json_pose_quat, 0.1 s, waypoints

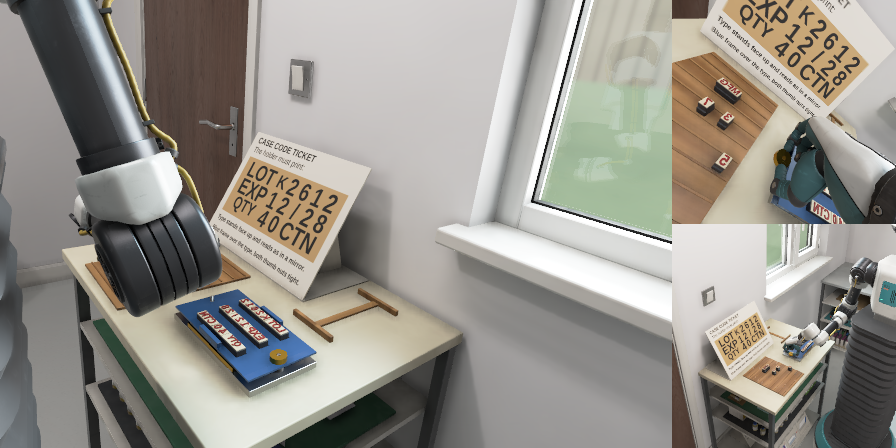R 258 -408 59, 0 0 -100, 21 -98 0, 11, tips 18 28 107, 18 64 108, 7 44 66, -10 42 58, -22 41 53. Base. Camera -512 -194 458, 78 -53 -33, -52 -85 11
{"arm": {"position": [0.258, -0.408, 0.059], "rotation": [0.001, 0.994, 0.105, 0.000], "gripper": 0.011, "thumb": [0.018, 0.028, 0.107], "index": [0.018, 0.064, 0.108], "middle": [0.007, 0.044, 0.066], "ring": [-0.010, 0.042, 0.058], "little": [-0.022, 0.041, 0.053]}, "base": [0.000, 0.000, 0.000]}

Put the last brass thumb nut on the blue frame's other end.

{"arm": {"position": [0.210, -0.430, 0.053], "rotation": [0.000, 0.996, 0.090, 0.000], "gripper": 0.000, "thumb": [0.017, 0.031, 0.105], "index": [0.018, 0.060, 0.106], "middle": [0.007, 0.044, 0.065], "little": [-0.021, 0.041, 0.052]}}
